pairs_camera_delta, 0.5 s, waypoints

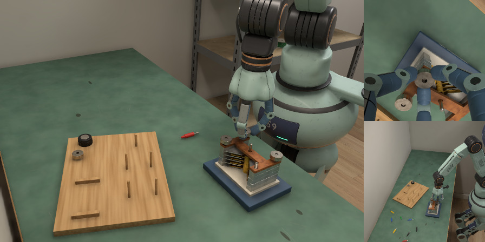R 141 20 746, -3 86 51, 58 43 -69, 19, tips 0 -18 146, 16 8 146, -14 7 146. Base. Camera 497, 3 -86 -52

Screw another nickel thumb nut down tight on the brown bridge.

position x=+1 y=+0 z=+0 rotation rx=-2.3 ry=+59.0 rz=+34.9 grip=-15 thumb thumb_x=+0 thumb_y=+9 thumb_z=-4 index index_x=-12 index_y=-6 index_z=-6 middle middle_x=+11 middle_y=-5 middle_z=-5 | base forward=+0 left=+0 turn_left=+0.0
